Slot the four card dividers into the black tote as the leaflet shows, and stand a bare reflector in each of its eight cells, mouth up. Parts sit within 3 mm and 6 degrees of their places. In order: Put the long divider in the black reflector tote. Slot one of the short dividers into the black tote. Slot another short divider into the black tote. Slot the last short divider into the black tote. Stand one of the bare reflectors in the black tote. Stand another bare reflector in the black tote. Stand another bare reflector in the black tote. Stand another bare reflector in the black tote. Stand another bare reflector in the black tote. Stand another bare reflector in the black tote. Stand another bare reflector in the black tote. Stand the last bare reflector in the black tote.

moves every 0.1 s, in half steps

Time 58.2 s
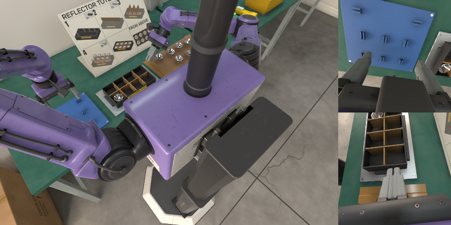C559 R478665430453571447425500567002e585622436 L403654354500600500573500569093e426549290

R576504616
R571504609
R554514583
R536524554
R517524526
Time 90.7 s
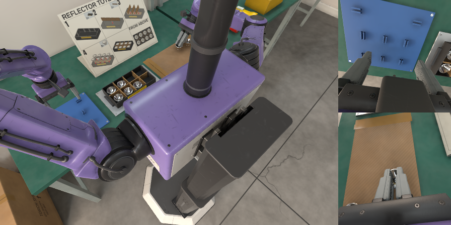C559 R516675470453570447425500567012e592622434 L403654354500600500573500569093e426549290

R500482500
R498462498
R491434492
R482416480
R460422457
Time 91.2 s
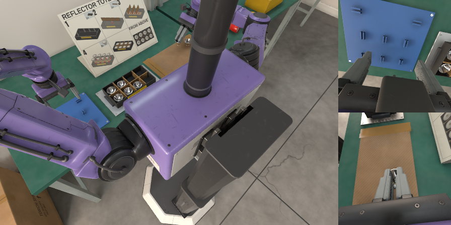C559 R514667469453571447426500567011e593619434 L403654354500600500573500569093e426549290

R439444432e509492498
R418472411e500504500
R406488401e491512502
R401496398500500500500
R401500396
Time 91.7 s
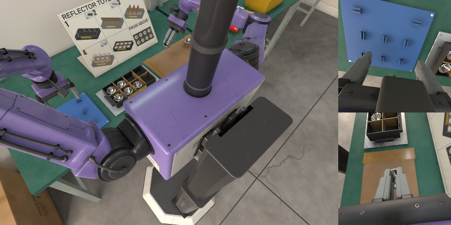C559 R499660453453571447425500567012e594618434 L403654354500600500573500569093e426548290

R401500396
R400500393e460518514
R400498393e450522516
R400500393e441524516
R399500395e433522517
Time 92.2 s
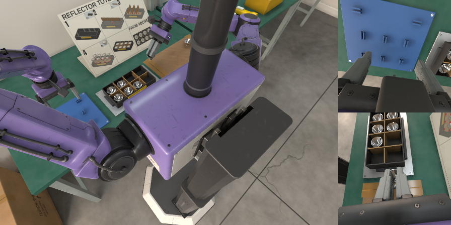C559 R477659429453571447425500566012e585622437 L403654354500600500573500569093e426549290

R400500393e423520517
R399500395500500500500e415518515
R403502398e414518511
R419518416e423520504
R440536436e443524498
